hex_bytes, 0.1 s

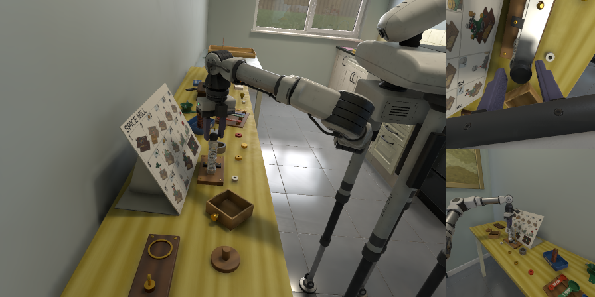R 2 380 789, 0 100 0, 89 0 46, 40. Camera 1402, 4 48 88, 100 -8 0

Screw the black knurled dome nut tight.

7FB7FD7FD8017FF7DAA2F
